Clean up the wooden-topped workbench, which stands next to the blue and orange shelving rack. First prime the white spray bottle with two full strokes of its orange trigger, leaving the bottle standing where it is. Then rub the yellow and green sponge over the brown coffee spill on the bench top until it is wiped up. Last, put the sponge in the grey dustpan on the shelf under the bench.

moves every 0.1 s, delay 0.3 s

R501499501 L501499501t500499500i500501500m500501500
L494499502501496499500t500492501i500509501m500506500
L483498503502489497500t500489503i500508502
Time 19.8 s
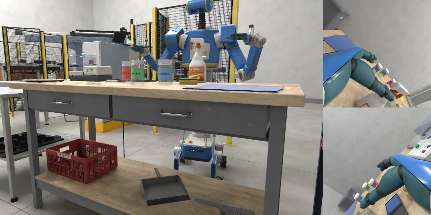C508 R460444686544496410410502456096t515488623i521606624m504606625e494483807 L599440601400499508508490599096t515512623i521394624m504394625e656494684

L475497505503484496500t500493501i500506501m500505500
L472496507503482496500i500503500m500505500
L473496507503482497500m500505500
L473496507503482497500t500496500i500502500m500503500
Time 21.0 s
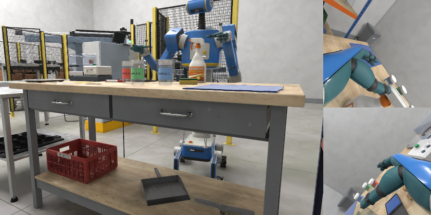C508 R460444686544496410410502456096t515488623i521606624m504606625e494483807 L573439606415515449447483583080t515500625i521405625m504405625e633498684

L485503529503482496500e478491488
L490505537503482496500e474495496
L494509543503483496500e473498505
L495513544504484496500e473502513
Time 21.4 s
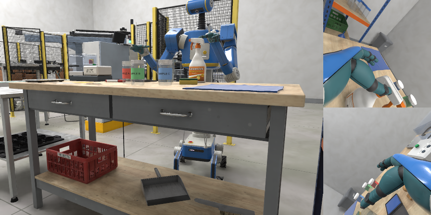C508 R459444686544496410410502456096t515488623i521606624m504606625e494483806 L566440612429520433430483569082t515501624i521405625m504405625e628496679

L492515529503487497500e473506521
L486516506502491498500e477505519
L487513492501495498500
L493507493501498499500
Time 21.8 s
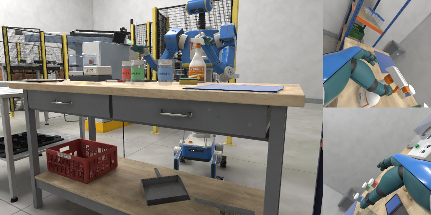C508 R460444686544496410410502456096t515488623i521606624m504606625e494483807 L564445628447526419415484550082t515502624i521405625m504405625e618495680

L500501498
hold
hold
hold
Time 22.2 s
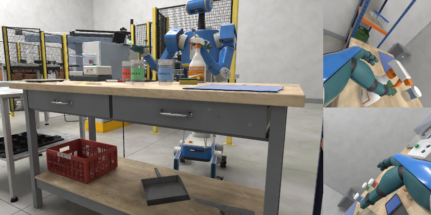C508 R459444686544496410410502456096t515488623i521606624m504606625e494483806 L559449626453528416412485544082t515502624i521405625m504405625e612496685

hold
hold
L502498501
hold
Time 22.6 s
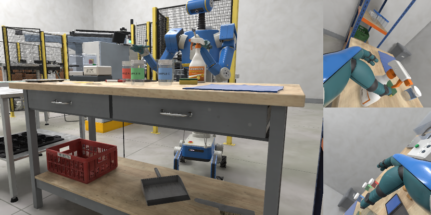C508 R460444686544496410410502456096t515488623i521606624m504606625e494483806 L560449626453528417412485545082t515502624i521405625m504405625e612496685

L502498501
hold
hold
L494503488t500499500i500501500
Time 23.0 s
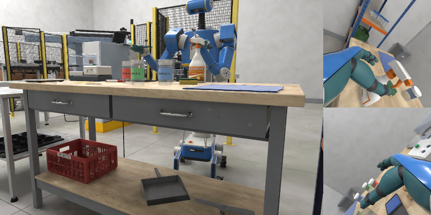C508 R460444686544496410410502456096t515488623i521606624m504606625e494483806 L560449626453529417412485545082t515502624i521405625m504405625e612496685

L488506475t500494501i500504501m500502500
L485508470500501500500t500499500i500501500m500501500e497495492
L486508474t500495500i500503500m500502500e497495492
L488506478t500491500i500506500m500504500e497495493
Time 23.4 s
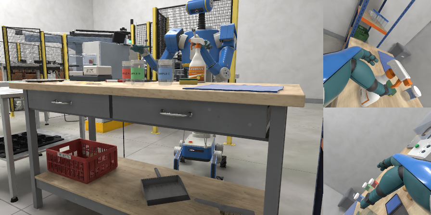C508 R460444686544496410410502456096t515488623i521606624m504606625e494483806 L558450623453529417412485545081t515501624i521405625m504405625e611496684

L491505483t500499500i500501500m500501500e496495495
L495501490t500504500i500497500m500499500
Lt500506500
L501499500
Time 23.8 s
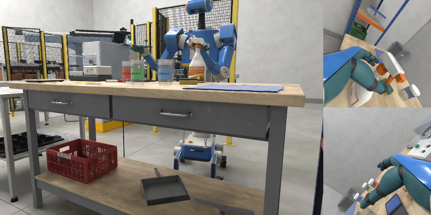C508 R460444686544496410410502456096t515488623i521606624m504606625e494483806 L552453613452529417412485545069t515494625i521411626m504408625e610494682

hold
hold
L502499500t500490500i500510500m500512500
L503499500
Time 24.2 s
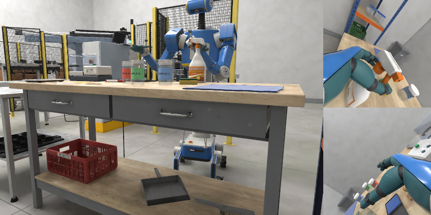C508 R460444686544496410410502456096t515488623i521606624m504606625e494483807 L551454611452529417412485546078t515499625i521407626m504407625e609493681

L503498500t500491500i500510500m500512500
L503498500t500504500i500510500m500511500
L504498500t500502500i500507500m500501500
L504498500t501488499i500503499m500502499
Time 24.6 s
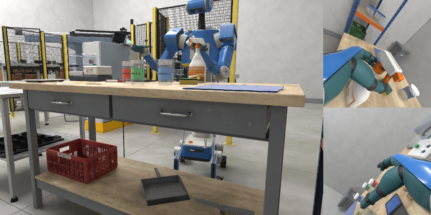C508 R459444686544496410410502456096t515488623i521606624m504606625e494483807 L552454611452529417412485546062t515493625i521416626m504417625e610493681

L503498500t502472497i500507498m500504498
L503498499t503465494i499514497m500509497
L504499499t503471495i499516497m500511497
Lt504472494i499523496m500518497
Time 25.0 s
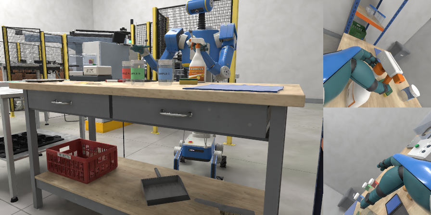C508 R460444686544496410410502456096t515488623i521606624m504606625e494483807 L552454610452529417412485546059t515493625i521420625m504419625e610494681

L504498500i500523495m500518497
Lt505472493
Li499519496m500514497
Lt505472493i499517496m500512497
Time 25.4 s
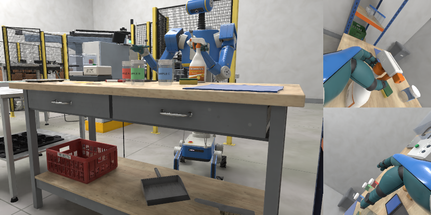C508 R460444686544496410410502456096t515488623i521606624m504606625e494483807 L553454610452529417412486546045t513485624i521425625m504424625e611494681

Lt505473494i499516496
Lt505474495i500515497m501511497
Lt506475495i500514497
Lt506476496m500510498
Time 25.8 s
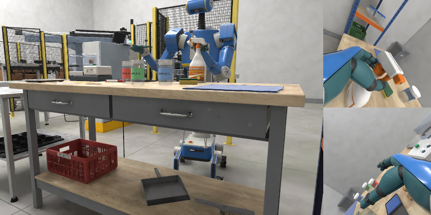C508 R460444686544496410410502456096t515488623i521606624m504606625e494483807 L553454610452529417412486546045t513485624i521426625m504425625e611494681

Lt505477496i499513498
L502497502t505478496
Li499512498
L501497502
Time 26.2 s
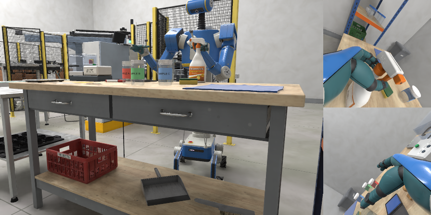C508 R460444686544496410410502456096t515488623i521606624m504606625e494483807 L553454610452529417412486546046t514486624i521426625m504424625e611494681

hold
hold
L501497502t503489499i500506499m500505499
L500497503t501500500i500501500m500501500
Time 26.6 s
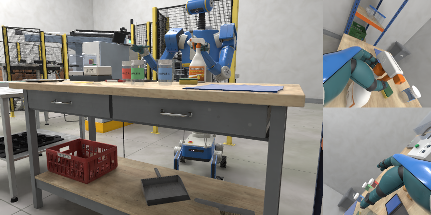C508 R460444686544496410410502456096t515488623i521606624m504606625e494483807 L553454610452529417412486545046t513486624i521425626m504424625e611494681

L498497503t500502500i500498500m500498500
L498498503t501501500i500497500m500497500
L498498503t502502500i500491499m500492499
L499499503t503503500i500489499m501490499
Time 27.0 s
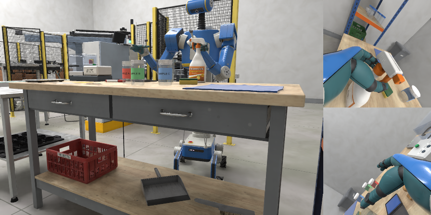C508 R460444686544496410410502456096t515488623i521606624m504606625e494483807 L553454610452529417412485546055t512492624i520423626m503422626e611494681

L499499502t503503500i501489499m501491499
Lt501500500i501493500m501497500
L501499501i501500500m500501500
Li500503500
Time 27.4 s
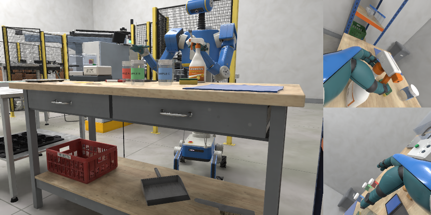C508 R459444686544496410410502456096t515488623i521606624m504606625e494483807 L551453611452528417412485546069t514496624i520412625m504412625e609493681

hold
Lt500499500
hold
L502500500
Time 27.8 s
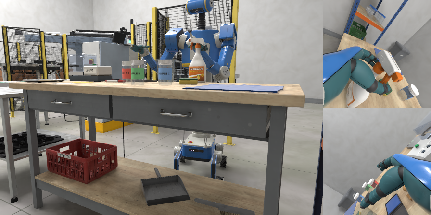C508 R460444686544496410410502456096t515488623i521606624m504606625e494483806 L551453611452528417412485546070t515495624i521410625m504411625e609493681

hold
hold
hold
Lt500493500i500508500m500506500
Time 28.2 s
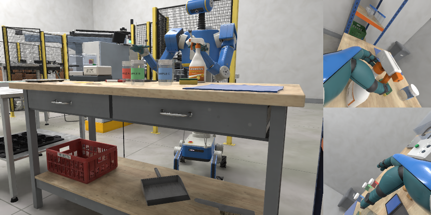C508 R460444686544496410410502456096t515488623i521606624m504606625e494483806 L551454611452529417412485546069t515495624i521411625m504411625e609493681

L502498500t500487500i500514500m500512500
L503498499t500493500i500513500m500512500
L505498498t500498500i500501500m500499500
L505499498t502485500i500506500m500501500
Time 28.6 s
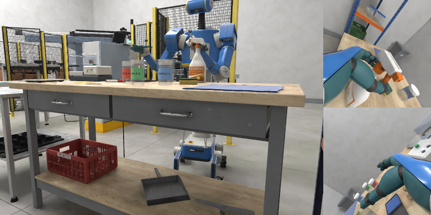C508 R460444686544496410410502456096t515488623i521606624m504606625e494483807 L551454611452529417412485546062t515492624i521416625m504415625e609494681

L505499499t503471497i499512499m500504499
L504499499t503464493i499519497m500509498
Lt502470494i499520497m500510498
L503498500t503472493i499525495m500514497
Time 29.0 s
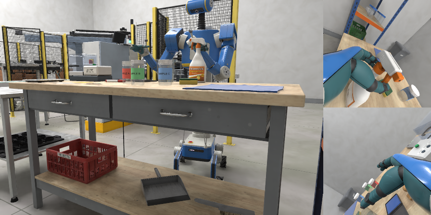C508 R459444686544496410410502456096t515488623i521606624m504606625e494483807 L552454610452528417412485546058t515491625i521419625m504417625e610494681

Lm500515497
Lt505471492m500513497
Li500521495m501511498
Lt505471493i500520496m501510498
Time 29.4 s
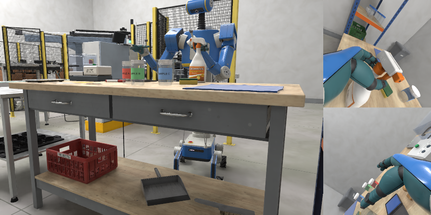C508 R459444686544496410410502456096t515488623i521606624m504606625e494483806 L553454610452529417412485546045t513483624i521423625m504422625e611494681

Lt505472493i500519496m500509498
Lt505474494i499518496
Lt505475494i499517496m500508498
Lt505476495i499516497
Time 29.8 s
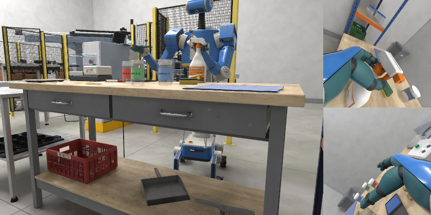C508 R460444686544496410410502456096t515488623i521606624m504606625e494483807 L553454610452529417412485546045t514483624i521424625m504423625e611494681

Lt505477495
L502497501
hold
hold
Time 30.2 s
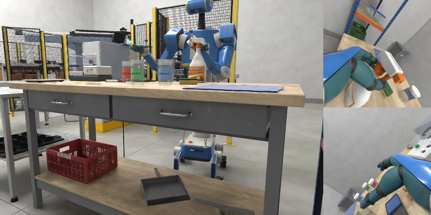C508 R460444686544496410410502456096t515488623i521606624m504606625e494483807 L553454610452529417412485546046t514484624i521424625m504423625e611494681

R499498503503500502500t500503501i500498501m500499500 L500497501t503488499i500508499m500504500
R497498504507500504500t500507502i500495501m500497500 L500497502t500501500i500501500m500501500
R496497505509499504500t500503501i500498501m500499500 L499498503t500502500i500498500m500498500
R496497505509499504500t500499500i500501500m500499500 L499498503t501501500i500497500m500497500
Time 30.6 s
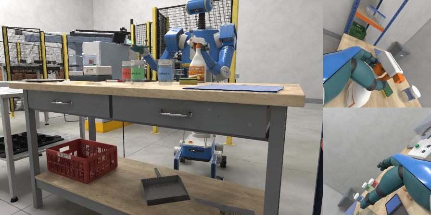C508 R459444686544497410410502456096t515488623i521606624m504606625e494483807 L553454610452529417412485546046t514484624i521424625m504423625e611494681

R496498505509499504500t500497499 L499499502t501503500i500492500m500491500
R496498504509499505500 L499499502t502515499i500479499m500478499
R496498503509499505500 L499499502t503518499i500480499m500478499
R496498503508500505500 L501498505t502513499i500482497m500490499
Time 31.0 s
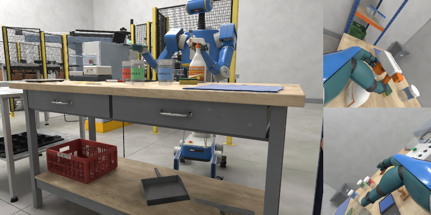C508 R457444688545510411411502455096t515491624i521604625m504604625e490478809 L552453611452528417412485546060t513493624i521418626m504417626e610494681

R496498504508500504500 L511493519t500502500i500497500e504503502
R496498504509499504500 L523487535i500503501e509506506
R497498504509499505500 L533483544m500502500e511507508
R497498504509499505500 L538486539500499500500t500498500e513508508
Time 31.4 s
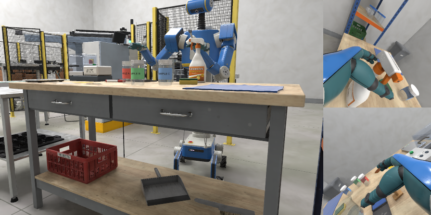C508 R455445689545524414411502454096t515490623i521604625m504604625e484470811 L552453613452529417412485546096t516510624i521394624m504398625e610494682

R497498504509500505500 L540500514500496500500e522509507
R496498503509499504500 L540516487500494500500e532510508
R496498503509499504500 L537526468500493500500e536510508
R496498503509499504500 L534529463500494500500e534508508
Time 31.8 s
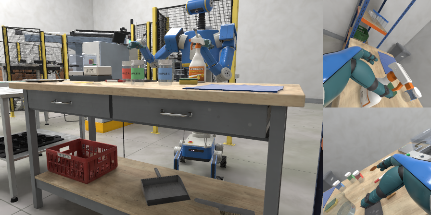C508 R453445691544536418412502453096t515490623i521604625m504604625e480465812 L564448627452528417412485545093t515507624i521400626m504400625e613496684

R496498503509500505500 L531529461500494500500e529505506
R496498503508500505500 L527527464500494500500e523502504
R498498503505500503500 L518518477
L508507491500498500500
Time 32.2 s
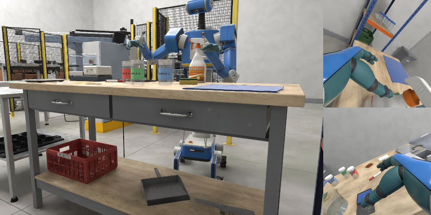C508 R451445692542550424412503453096t515490623i521604625m504604625e475457813 L579460613460528413408485537092t515506624i521399626m504400625e629500688

L502499500
hold
hold
hold
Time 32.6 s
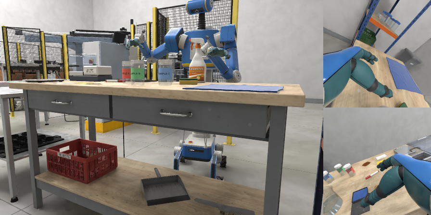C508 R450445692541554427412503453096t515490623i521604625m504604625e473455813 L584465607464528411407485533092t515506624i521399626m504400625e633501689

hold
R503498501 L501499500
hold
R502498501
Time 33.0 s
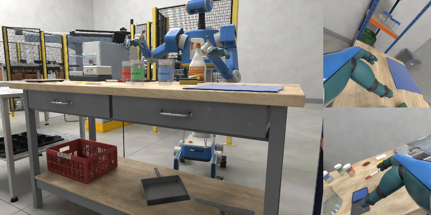C508 R450446693541554427412503453096t515490623i521604625m504604625e473455813 L584465607464528411407485533092t515506624i521399626m504400625e633501689

hold
hold
B499499503
B498498512
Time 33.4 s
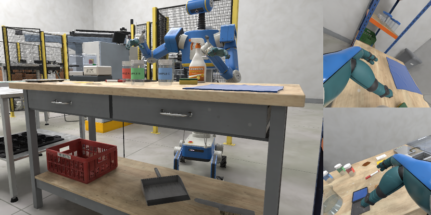C508 R450445693541554427412503453096t515490623i521604625m504604625e474455813 L584465606464528411407485533092t515506624i521399626m504400625e633501689

L501499501 B495495526
B493491541
B490488554
B488486565
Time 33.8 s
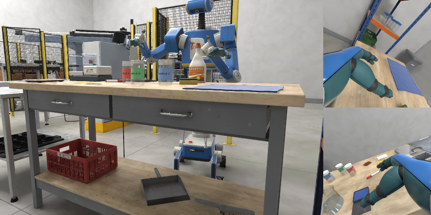C508 R451445690543554427413503451096t515490623i521604625m504604625e473455812 L587465607466528410406485531092t515506624i521399626m504400625e633501690

B487485573
B487483576
B486483578
B487484574
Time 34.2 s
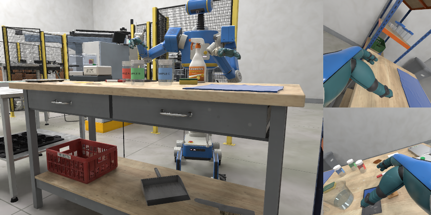C508 R461445673555554437424503436096t515490623i521604625m504604625e460455795 L610465616483528406402485513092t515506624i521399626m504400625e641501707

B488486569
B489487560
B491490547
B494493533
